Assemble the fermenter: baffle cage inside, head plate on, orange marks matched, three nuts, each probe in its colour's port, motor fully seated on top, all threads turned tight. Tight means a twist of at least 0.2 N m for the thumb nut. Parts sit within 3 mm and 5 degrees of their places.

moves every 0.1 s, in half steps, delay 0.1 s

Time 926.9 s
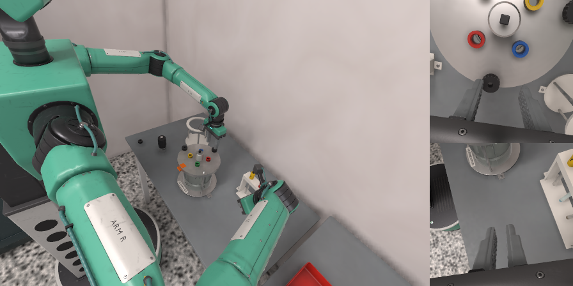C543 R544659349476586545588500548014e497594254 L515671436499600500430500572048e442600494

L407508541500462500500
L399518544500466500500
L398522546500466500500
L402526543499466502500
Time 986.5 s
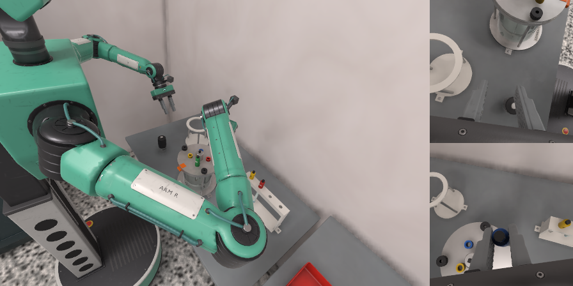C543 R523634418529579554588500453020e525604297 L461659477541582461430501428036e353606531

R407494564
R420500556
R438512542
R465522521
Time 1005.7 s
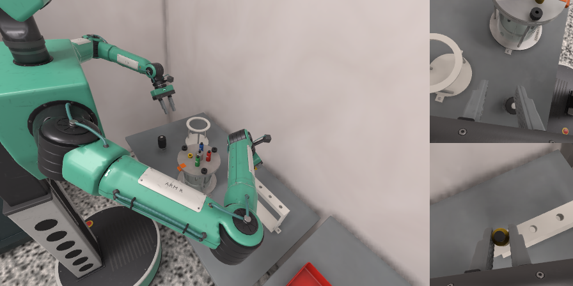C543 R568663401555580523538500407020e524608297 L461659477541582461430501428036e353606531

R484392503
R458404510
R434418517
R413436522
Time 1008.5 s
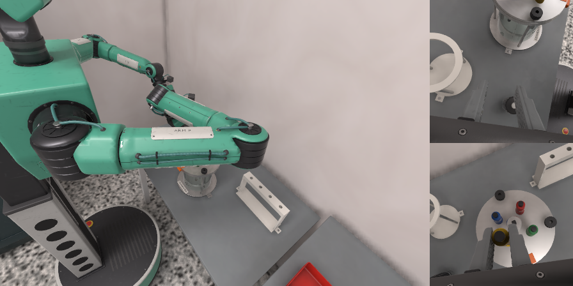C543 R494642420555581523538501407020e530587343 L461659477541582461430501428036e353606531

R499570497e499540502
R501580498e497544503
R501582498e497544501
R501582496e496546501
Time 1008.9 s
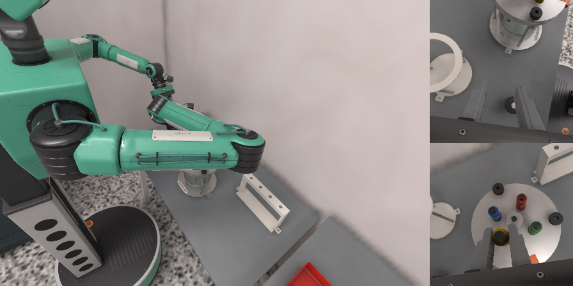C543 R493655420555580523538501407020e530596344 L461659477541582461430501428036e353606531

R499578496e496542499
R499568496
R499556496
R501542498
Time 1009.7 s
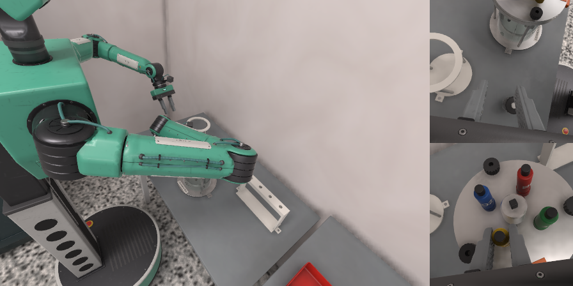C543 R494673420555580523538501407020e528605345 L461659477541582461430501428036e353605531

R499506497
R499502497499500502510
R499502497499500502508
hold
hold
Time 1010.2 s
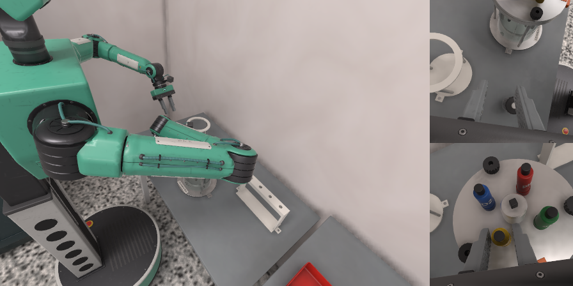C543 R494673420554581523538501407028e528605345 L461659477541582461430501428036e353606531

R499494497
R499472497
R501448496500498500500
R507438488500488500500e509452476
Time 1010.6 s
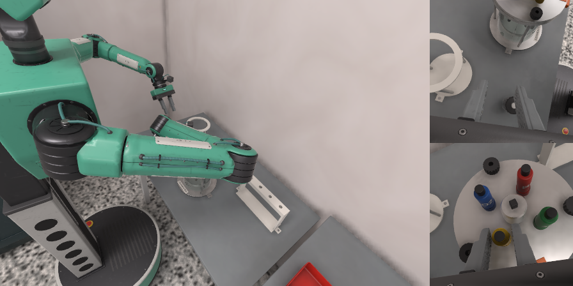C543 R494671420554581523538501407028e529604345 L461659477541582461430501428036e353605531

R518444474500480500500e515444442
R535460449500474500500e512450396
R554476426500472500500e504456355
R564488412500476500500e491462335
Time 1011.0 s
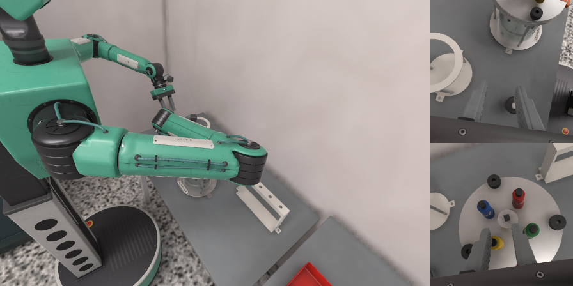C543 R497661415551581529549501413028e531594333 L461659477541582461430501428036e353605531

R564494410499480502500e476470332 L499500496500498500532
R564496412499480502500e460474333 L494506494500490500500
R564496412500480500500e445480335 L484514490500482500500
R562498412500478500500e430488347 L471532481500472500500
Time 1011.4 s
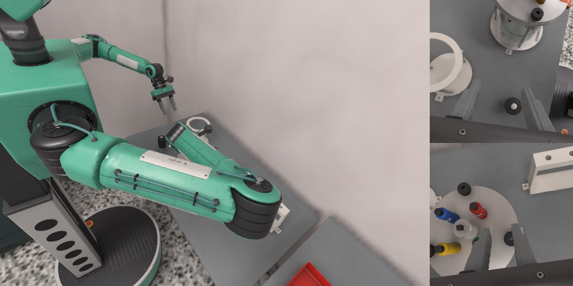C543 R511659397545581537562501422028e527587298 L461659476542582462432500426064e352606531

R562498410498476499500e420488356 L461548473500466500500
R564496410498480499500 L463554472500462500500
R563496414500484500500 L473554480498462499500
R565498415500484500500 L483562489498462499500
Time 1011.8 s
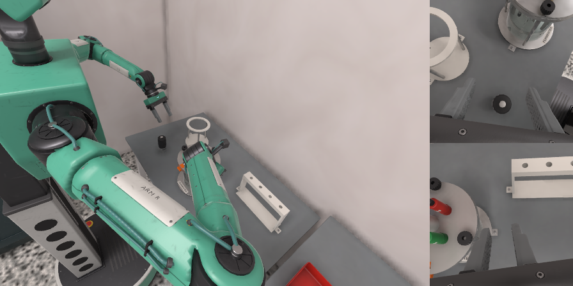C543 R524658379539581543574500433028e510585267 L454668472549582472451501413068e347608530

R563500414498480499500 L488572493500462500500
R558498421498476499500 L491580497500462500500
R547498434500476500500 L494578500500466500500e508552484
R530496458500478500500 L495564502500476500500
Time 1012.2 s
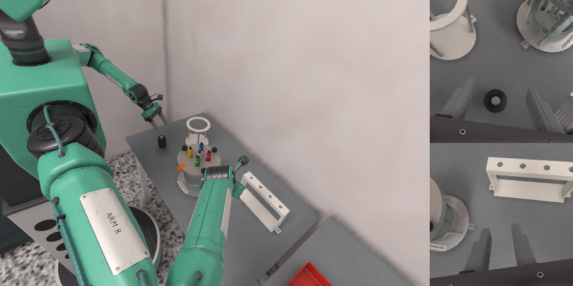C543 R539658360532582549584500445028e491588248 L451685470556582488479500402068e346621526

R512498479498484499500 L497546503501488498500
R501498496498490499500 L497524501
L497506501500498500500
hold
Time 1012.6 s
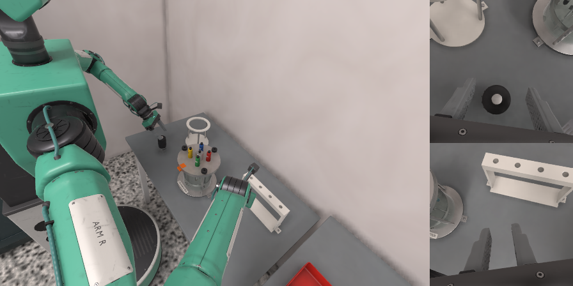C543 R542658356527582551588500453028e489588247 L451694470557582492486500401068e346625524

R496498499 L498498499
hold
hold
hold
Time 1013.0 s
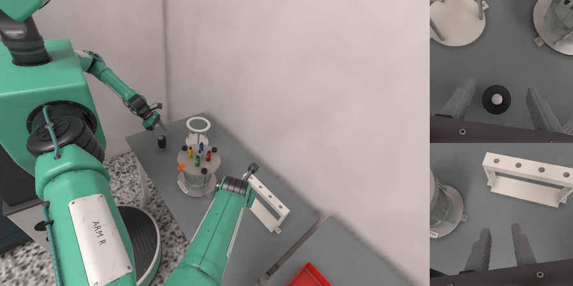C543 R542658356527582551589500454028e489588247 L451694470557582492487500401068e346625524

R496500501
hold
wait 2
L497524501502500501500
L497550503
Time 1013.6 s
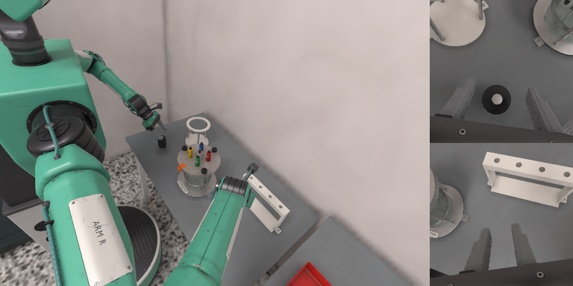C543 R542658356527582551589500454028e489588247 L451694470557582493487500401068e346626524

L497566503
L497564503
L497554501
L498536499e508514495
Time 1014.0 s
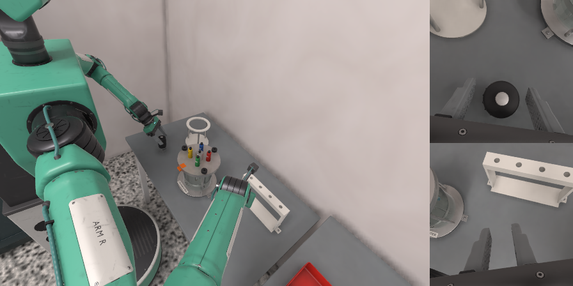C543 R542658356527582551589500454028e489588247 L451707471556583493487501401068e347632521

L498518499
hold
hold
L498498499501502498464
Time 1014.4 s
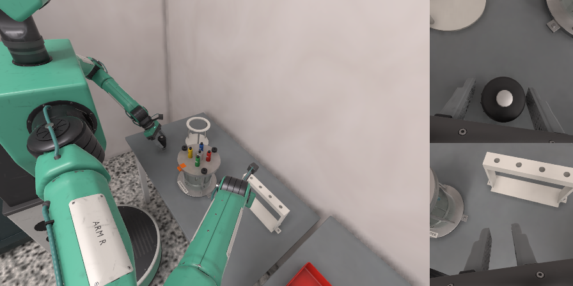C543 R542658356527582551589500454028e489588247 L451711471556582493487501401068e348632521

hold
L497498501500500500500
hold
hold
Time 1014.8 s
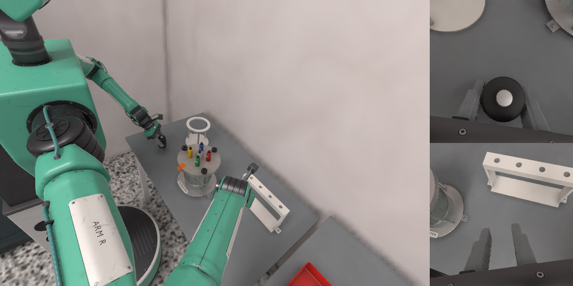C543 R542658356527582551589500454028e489588247 L451711471557582493486501401045e347632521

hold
L498472499
L501442496
L511410487
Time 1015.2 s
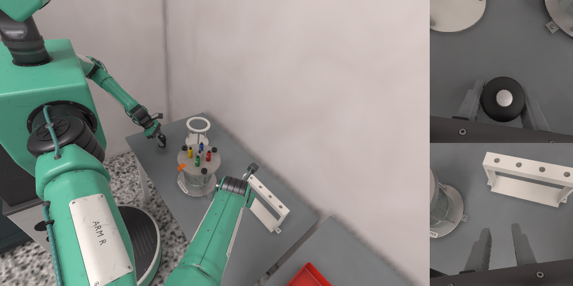C543 R542658356527582551589500454028e489588247 L451708471556582493487501401045e347632521

L521396478e527476514
L534394464e548486513
L546402455e568500507
L555410448e583512500
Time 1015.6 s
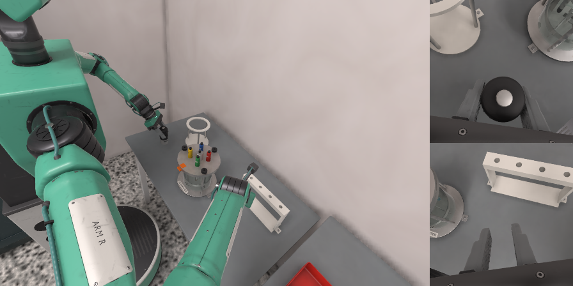C543 R542658356527582551589500454028e489588247 L457688466556582493487501401045e352627524

L557418442e598514495
L561424437e608516488
L564430436e616514480
L566434435e620510473
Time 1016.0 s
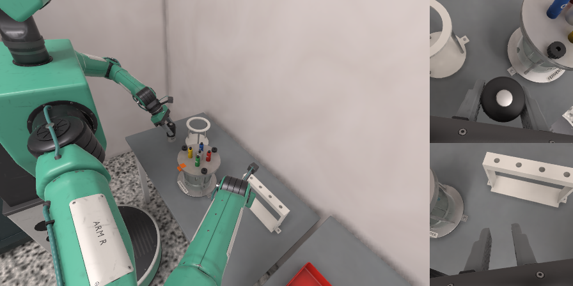C543 R542658356527582551589500454028e489588247 L471670452556582493487501401045e377631522

L568434435e622504468
L566434435e619496464
L566434435e620486456
L566434435
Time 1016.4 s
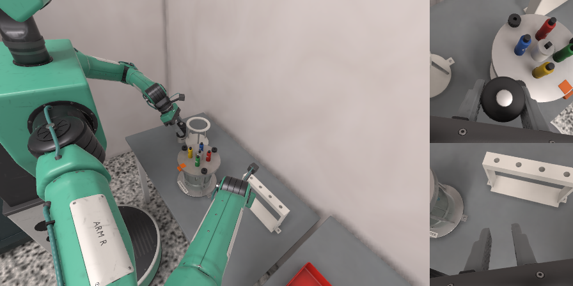C543 R542659356527582551589500454028e489588247 L484659440556582493487501401045e396631517

L569436433
L567442431
L567454433
L555480443
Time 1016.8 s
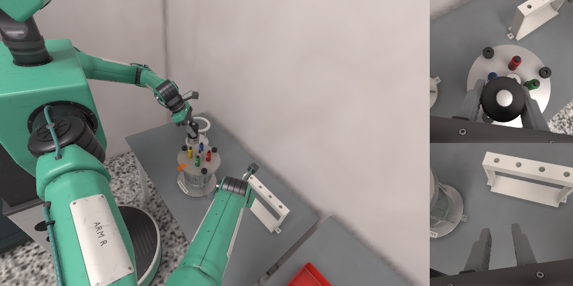C543 R542659356527582551589500454028e489588246 L499647426556583493487500401045e419627506

L540508459
L518526479
L502528494
L495518502
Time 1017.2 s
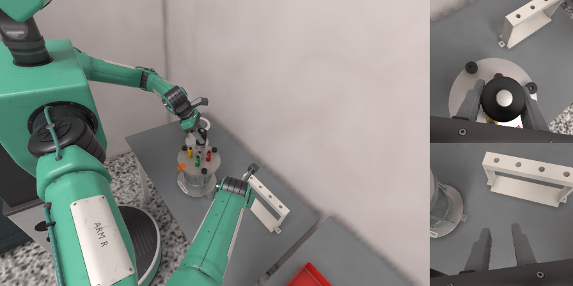C543 R542659356527582551589500454028e489588247 L507651418556582493487500401045e428628497

hold
hold
hold
L497506501
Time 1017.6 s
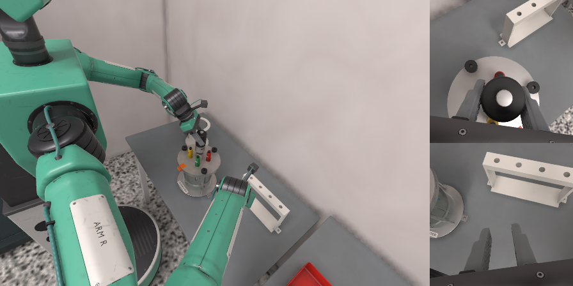C543 R542658356527582551589500454028e489588246 L507652418556582493487500401045e428629497

L497514503
L495522502
L495522502
L496520501
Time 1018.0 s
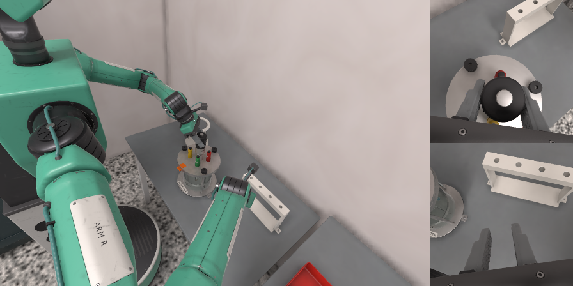C543 R542658356527582551589500454028e489588246 L507656418556582493487500401045e427631497

L496516501
L496514501
L496514501
L497512501
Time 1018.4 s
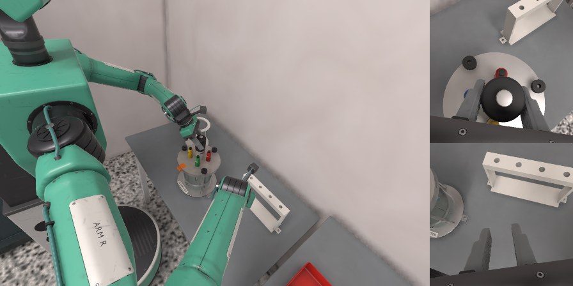C543 R542658356527582551589500454028e489588247 L507659419557582493487500401045e425633497

hold
hold
L496508499502512501500
L496508499502526501500
L497508497499534502500
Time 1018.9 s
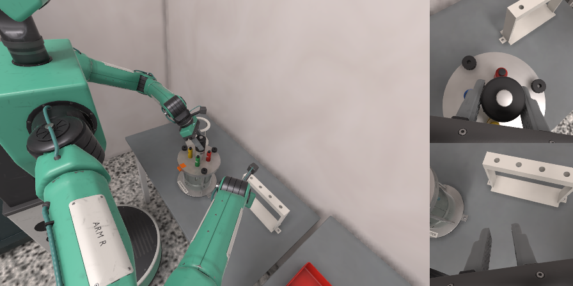C543 R542659356527582551589500454028e489588247 L507659418557582491484501401045e425633498

L496508499499536502500
L495508496502536501500
L495506496502536501500e494480517
L494502498502534501500
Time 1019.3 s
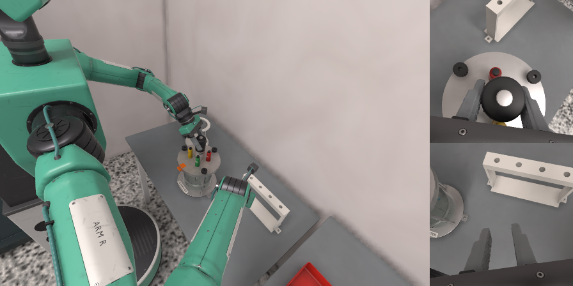C543 R542659356527582551589500454028e489588247 L507660417552582476458501409045e422629503

L494500498500534500500
L494500498500536500500
L494498498500536500500
L497496501500496500500
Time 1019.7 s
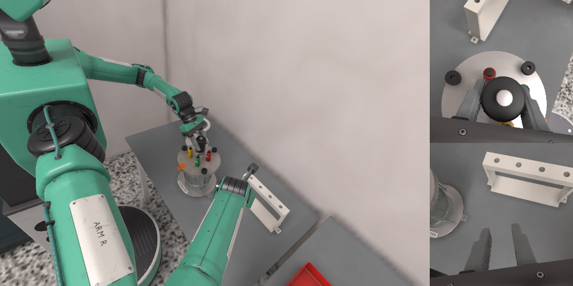C543 R542658356527582551589500454028e489588247 L506660417546582466441500419045e421627505

hold
L497496501501488498500
hold
hold
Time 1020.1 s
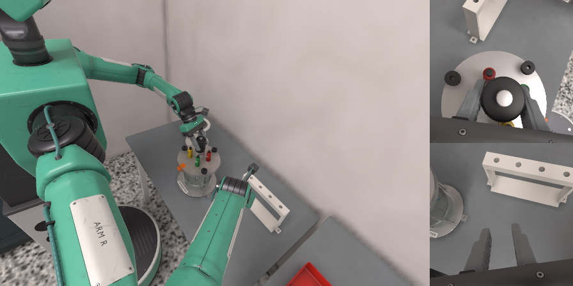C543 R542659356527582551589500454028e489588247 L507660417547582467442500418045e421627505

L497500501500496500500
L497506501500494500500
L497512501500494500500
L497514501500494500500
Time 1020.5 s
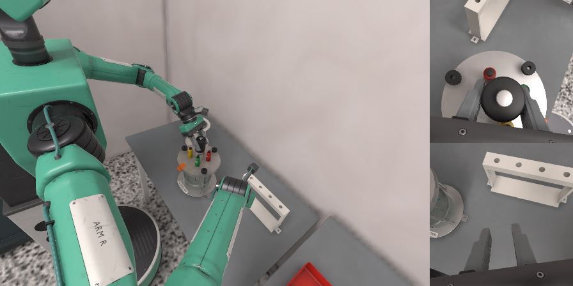C543 R542658356527582551589500454028e489588247 L507661417548582468444500417045e421627504

L497512501
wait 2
L497504501
L497506501500500500511
hold
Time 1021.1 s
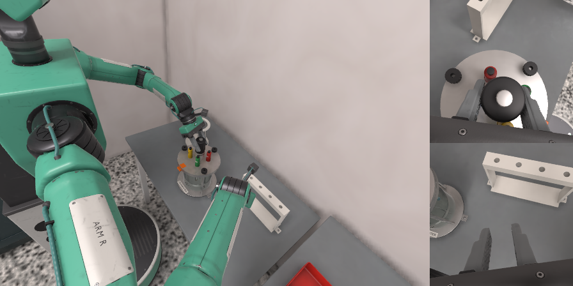C543 R542658356527582551589500454028e489588247 L507662417549582469446500416045e421628504

hold
hold
L496492501
L496470501
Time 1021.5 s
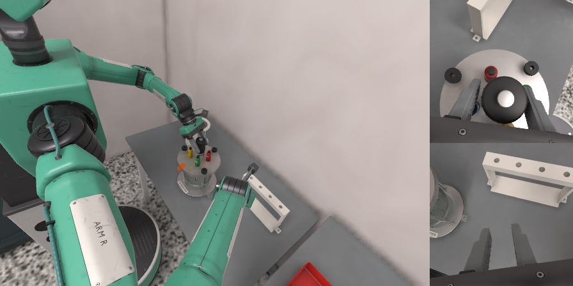C543 R542659356527582551589500454028e489588247 L507663417548582469446500416056e421628504

L496444501
L496430501500506500500
L492428505500514500500
L477446522500526500500
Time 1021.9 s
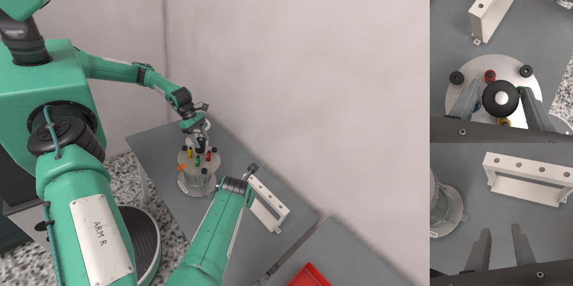C543 R542658356527582551589500454028e489588247 L506652417548582468444500417056e423622506

L460468541500534500500
L442484562500536500500
L430490577500534500500
L425494585500530500500
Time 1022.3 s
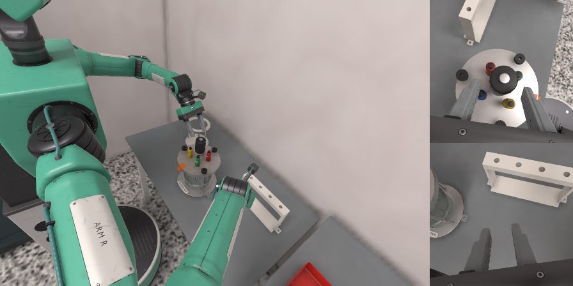C543 R542658356527582551589500454028e489588247 L498645427539582458426501432056e410617516

L424498587499528502500
L425500585499528502500
L428498582500528500500
L437500569500530500500
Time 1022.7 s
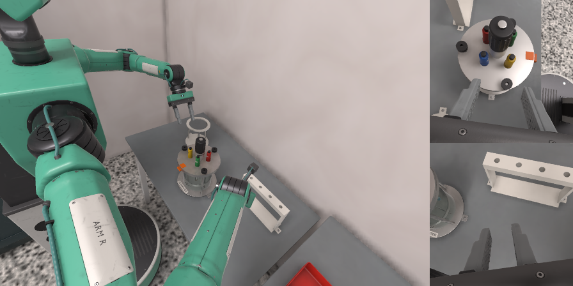C543 R542658356527582551589500454028e489588246 L482645445530582451414500449056e390615526

L451500553499532502500
L470500530499526502500
L487498512500518500500
hold
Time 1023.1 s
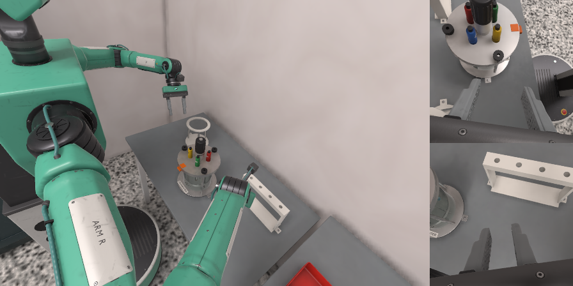C543 R542658356527582551589500454028e489588247 L474645454520582446406500465056e383614528

hold
hold
hold
hold
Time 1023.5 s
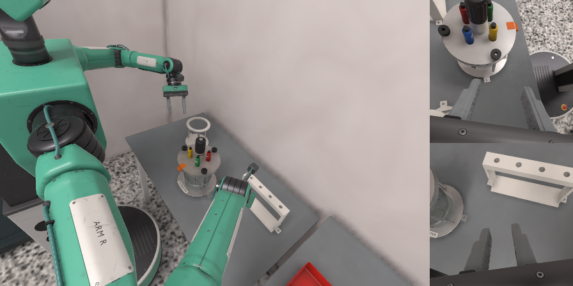C543 R542658356527582551589500454028e489588247 L474645454518582445405500469056e383614528

hold
hold
hold
hold
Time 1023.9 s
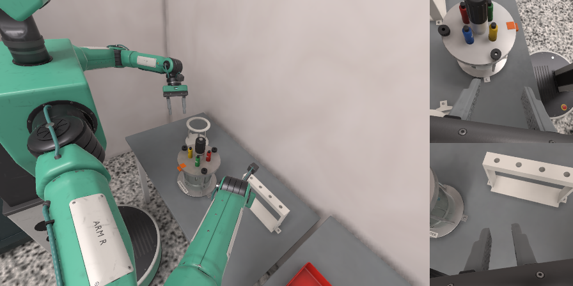C543 R542658356527582551589500454028e489588247 L474645454518582445405500468056e383614528

hold
hold
hold
hold
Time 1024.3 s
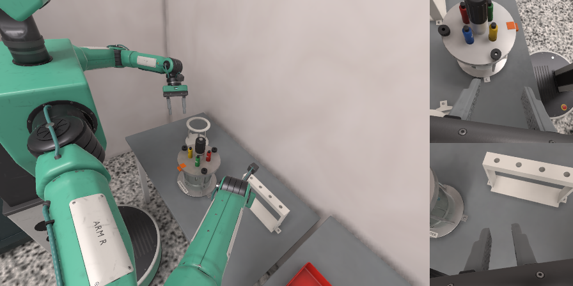C543 R542658356527582551589500454028e489588247 L474645454518582445405500468056e383614528

done
